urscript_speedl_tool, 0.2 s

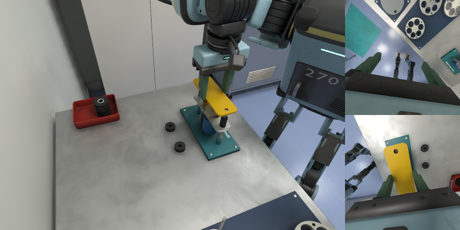R 106 347 429, 0 100 0, -94 0 -35, 51. L 366 274 159, 0 100 0, -78 0 63, 110. Base. Camera 491, 0 71 71, 100 -1 0

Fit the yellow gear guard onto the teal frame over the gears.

speedl(in_tool([0.000, 0.000, 0.025, 0.00, 0.00, 0.00]), a=5) # right
rq_move(160) # right
speedl(in_tool([0.000, 0.000, 0.000, 0.00, 0.00, 0.00]), a=5) # left
rq_move(0) # left
set_base([0.000, 0.000, 0.00])
